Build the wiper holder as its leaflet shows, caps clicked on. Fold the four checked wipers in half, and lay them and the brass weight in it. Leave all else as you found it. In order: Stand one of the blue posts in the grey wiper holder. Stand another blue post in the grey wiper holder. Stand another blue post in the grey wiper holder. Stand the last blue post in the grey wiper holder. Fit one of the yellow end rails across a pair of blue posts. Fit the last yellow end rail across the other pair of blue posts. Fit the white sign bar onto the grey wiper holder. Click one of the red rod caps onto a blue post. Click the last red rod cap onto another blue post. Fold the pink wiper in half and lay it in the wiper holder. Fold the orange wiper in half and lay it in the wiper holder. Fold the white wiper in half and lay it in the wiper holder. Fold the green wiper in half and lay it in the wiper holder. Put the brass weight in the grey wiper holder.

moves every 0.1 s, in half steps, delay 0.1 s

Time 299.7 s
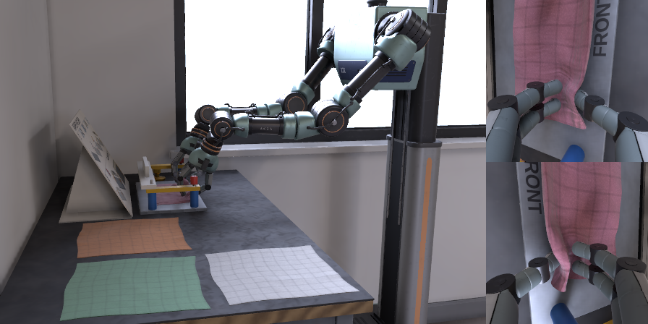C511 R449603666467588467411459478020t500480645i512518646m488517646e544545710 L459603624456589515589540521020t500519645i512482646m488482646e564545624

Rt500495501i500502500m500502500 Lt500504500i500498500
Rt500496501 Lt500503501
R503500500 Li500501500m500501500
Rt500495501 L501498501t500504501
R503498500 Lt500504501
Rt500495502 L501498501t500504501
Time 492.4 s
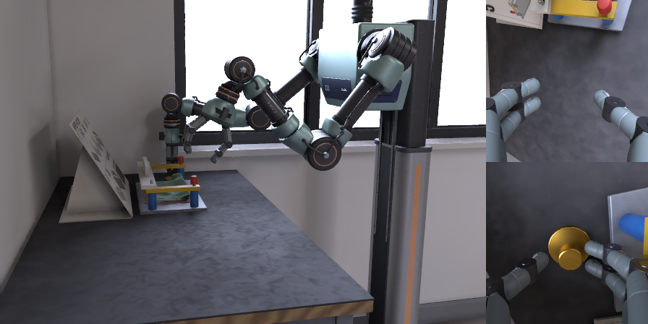C511 R437601702500600500509500400040t500471645i512528646m488528646e515553712 L473564577459591495585540533059t500539646i512462646m488462647e554565594

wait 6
R501498499
hold
hold
hold
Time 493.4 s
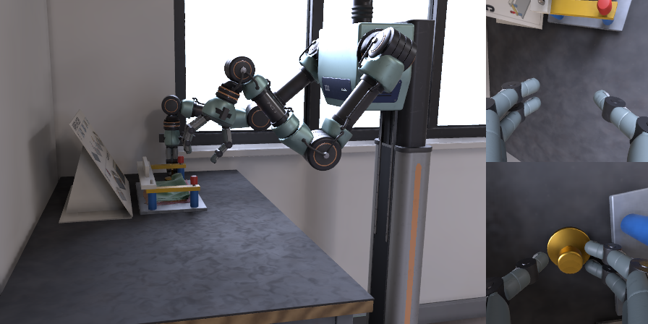C511 R437602702500600500509500400040t500471645i512528646m488528646e515554711 L473564577459591495585540533059t500539646i512462646m488462647e554565594

Rt500504500i500495500m500496500
hold
Rm500496500
Rt500504500i500495500m500496500
Rt500504500i500495500m500496500
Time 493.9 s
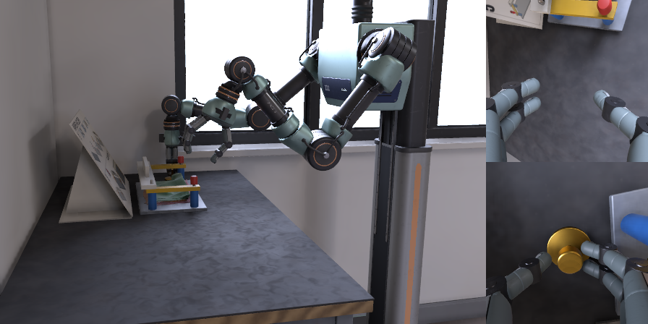C511 R437602702500600500509500400032t500474645i512523646m488524646e515553711 L473564577459591495585540533059t500539646i512462646m488462647e554565594

Rm500496500
Rt500504500i500495500m500496500
Rt500504501i500501500m500496501
Ri500501500m500500501
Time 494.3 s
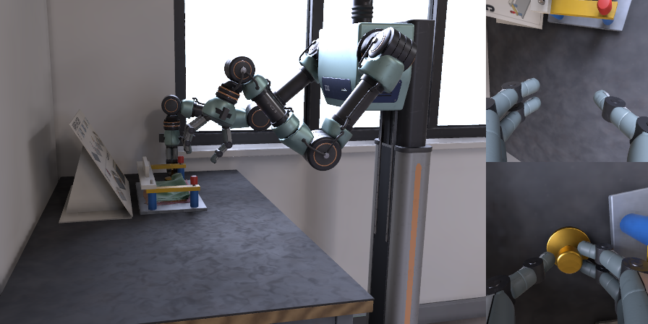C511 R437602702500600500509500400024t500479645i512520647m488520646e515554711 L473564577459591495585540533059t500539646i512462646m488462647e554565594

Rt500504500m500501500
Rt500503499i500496499m500496499
Rt500509496i500490497m500490496
Rt500513494i500486496m500485495
Rt500514494i500487496
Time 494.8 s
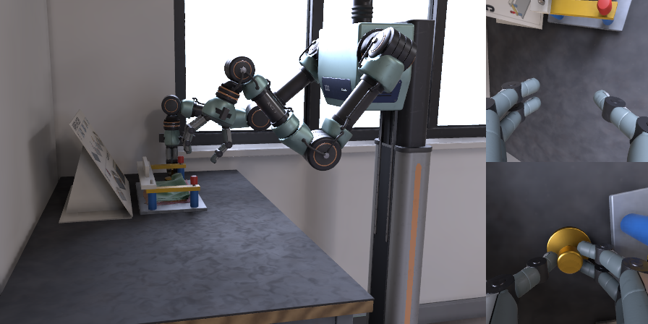C511 R437602702500600500509500400020t500482645i512519646m488519647e515553711 L473564577459591495585540533059t500539646i512462646m488462647e554565594

R503496500t500514494
Ri500488496m500486496
Rt500515494
Rm500486495
Ri500487496
Rt500516493
Rt500517493m500485495
R501492501i500486495m500485494
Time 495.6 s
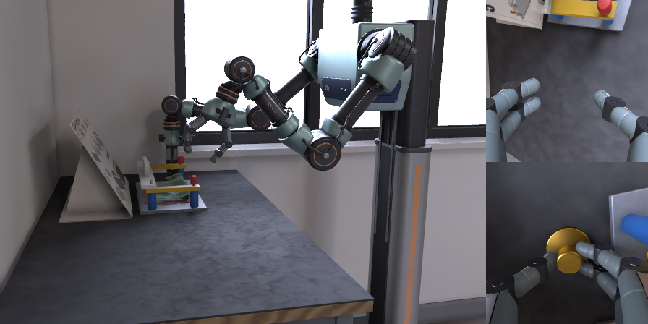C511 R437602702500600500509500400019t500482645i512518646m488518647e515554711 L473564577459591495585540533059t500539646i512462646m488462647e554565594

R500482500t500518492
R496470499m500484494
R490456496
R489446498t500519491i500485494m500483493
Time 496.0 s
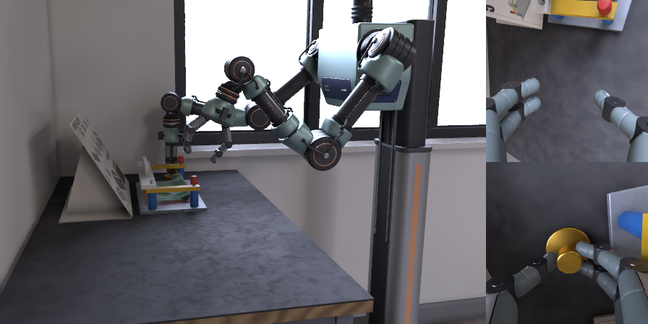C511 R436599702500600500509500400018t500482645i512518646m488518647e515553711 L473564577459591495585540533059t500539646i512462646m488462647e554565594

R487438497
R487438497
R487436497
R488438495
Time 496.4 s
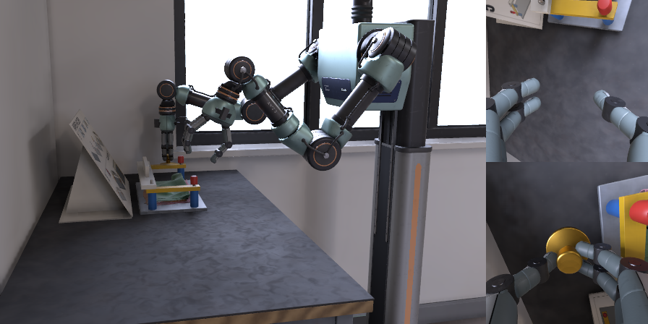C511 R432588701500600500509500400018t500483645i512518646m488518646e510548711 L473564577459591495585540533059t500539646i512462646m488462647e554565594

R490442491
R492450485
R497460476500498500500
R502470464
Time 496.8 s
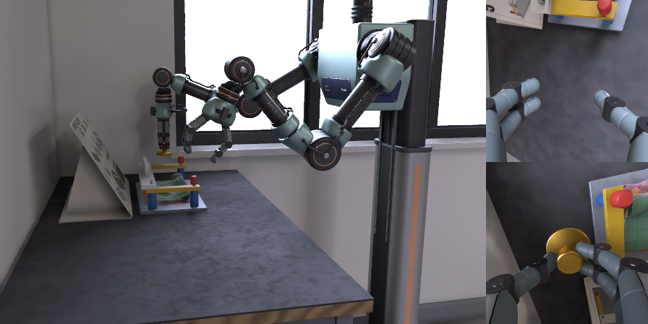C511 R430577699500600500509500400018t500483645i512518646m488518646e506542709 L473564577459591495585540533059t500539646i512462646m488462647e554565594

R507480453500496500500
R512488447
R514492443500496503500
R515494441499496501500
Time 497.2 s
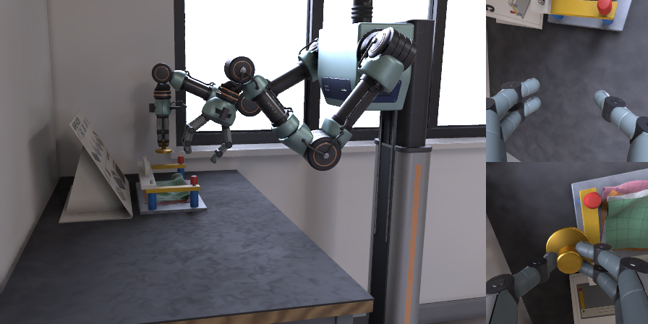C511 R431574690500600500511500401018t500483645i512518646m488518646e506540703 L473564577459591495585540533059t500539646i512462646m488462647e554565594

R515496441500496500500
R515496441500496500500
R515496438
R515496441500496500500
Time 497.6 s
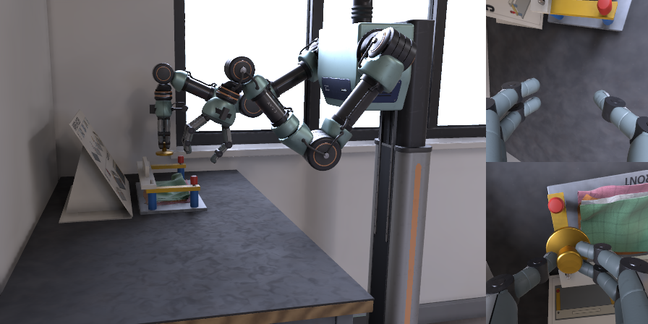C511 R433574677500600500514500401018t500483645i512518646m488518646e507541695 L473564577459591495585540533059t500539646i512462646m488462647e554565594

R515496441
R514494443500496500500
R514494443
R515494441499496501500
